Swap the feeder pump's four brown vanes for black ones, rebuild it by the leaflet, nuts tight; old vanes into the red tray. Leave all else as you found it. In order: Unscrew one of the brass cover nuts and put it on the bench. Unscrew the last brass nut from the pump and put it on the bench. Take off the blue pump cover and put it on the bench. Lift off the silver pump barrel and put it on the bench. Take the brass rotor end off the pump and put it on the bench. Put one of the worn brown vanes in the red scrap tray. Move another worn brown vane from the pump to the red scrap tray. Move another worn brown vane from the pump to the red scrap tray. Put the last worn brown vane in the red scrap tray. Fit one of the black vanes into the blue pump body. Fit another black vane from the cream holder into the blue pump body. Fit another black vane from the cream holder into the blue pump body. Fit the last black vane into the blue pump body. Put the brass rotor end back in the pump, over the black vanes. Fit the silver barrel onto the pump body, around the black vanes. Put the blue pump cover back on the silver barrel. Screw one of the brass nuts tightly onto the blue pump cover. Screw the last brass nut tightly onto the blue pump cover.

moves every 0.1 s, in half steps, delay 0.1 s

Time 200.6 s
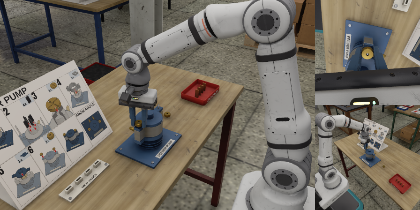C533 R489651451500600500410500544025e563552414

R502498500500618500500
R502498500500618500500
R502498500500618500500
R502498500500618500500
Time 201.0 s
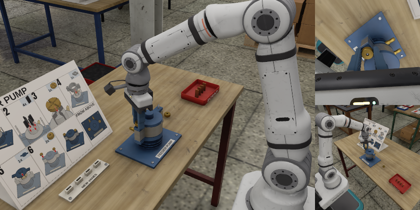C533 R489651451500600500473500596025e563552414

R502498499500618500500
R502498499500618500500
R502498499500618500500
R502498499500618500500
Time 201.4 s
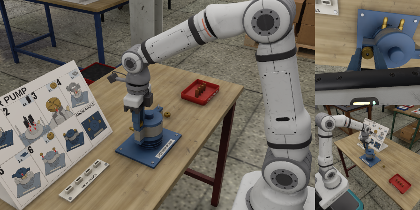C533 R489651451500600500553500585025e563552414

R502498499500618500500
R502498499500618500500
R502498499500618500500
R502498499500618500500
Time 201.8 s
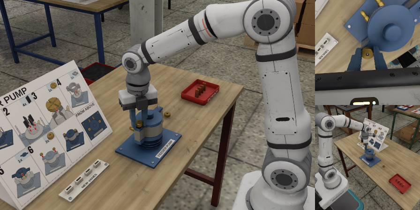C533 R489652451500600501599500517025e563552414

R502498499500618500500
R502498499500618500500
R502498499500618500500
R502498499500618500500
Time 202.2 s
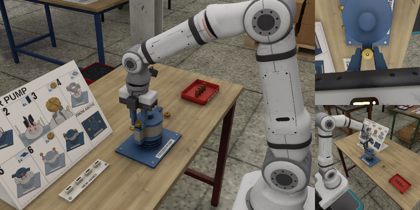C533 R489652451500600501578501438025e563552414

R500498498500618500500
R500498498500618500500
R500498498500618500500
R500498498500610500510
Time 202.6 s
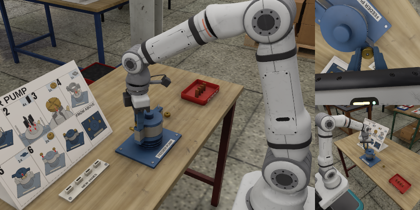C533 R489652451500600501506501400025e563552414

R500498498500570500508
R500498500500528500500
hold
hold
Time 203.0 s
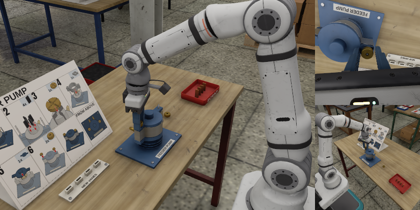C533 R489651451500600501475501403033e563552414

hold
R502498499500454500500
R502498500500408500500
R500500500500384500500
R500500500500382500500
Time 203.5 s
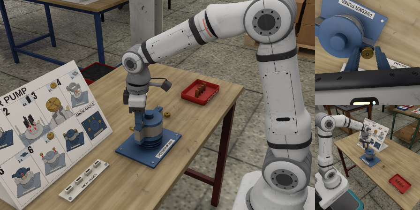C533 R489651451500600501516501401033e563552414

R500500500500382500500
R500500500500382500500
R500500500500382500500
R500500500500382500500
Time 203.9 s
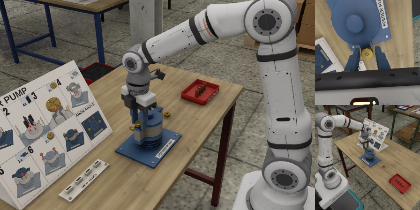C533 R489651451500600501584501446033e563552414

R500498500500382500500
R500500500500382500500
R500500500500382500500
R500500500500382498500
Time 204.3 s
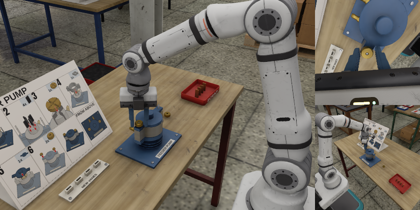C533 R489651451499600501596501526033e564552414

R500498500500382498500
R500500500500382500500
R500500500500382500500
R500500500500384500500
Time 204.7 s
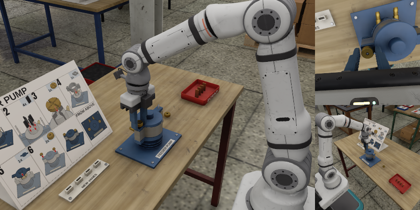C533 R489651451500600501545500589033e563552414

R500500500500384500500
R502500500500382500500
R502498500500382500500
R500498500500382500500
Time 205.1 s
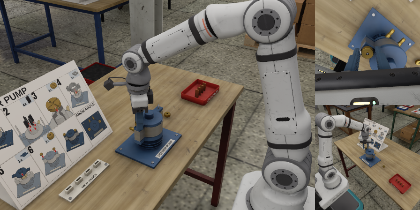C533 R489651451500600500464499593033e563552414

R500500500500382500500
R500500500502382500500
R500500498502382500500
R500500498500382500500
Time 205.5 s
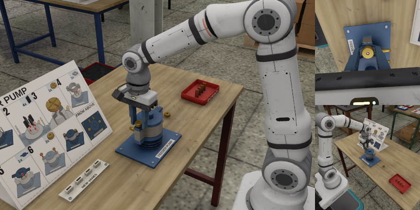C533 R489651451500600501407499536033e563552414

R500500500500382500500
R500500502500382500500
R500498500500382500500
R500500500500390500500
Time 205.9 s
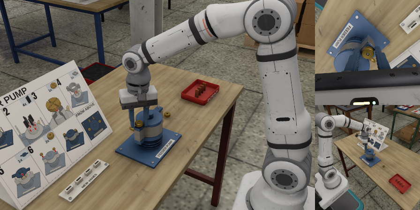C533 R489651451500600501411500454033e563552414

R500500500500430500500
R500500500500472500500
hold
R500500500500500500467
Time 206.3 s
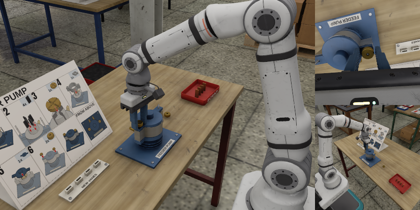C533 R489651451500600501438500422033e563552414

hold
hold
hold
R500500500500508500500
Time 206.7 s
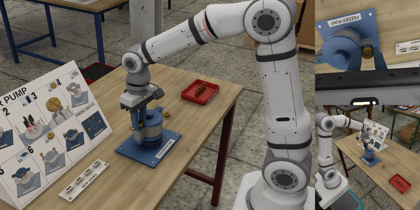C533 R489651451500600501438500422024e563552414

R500500500500546500500
R500500500500590500500
R502500500500614500500
R502500500500618500500
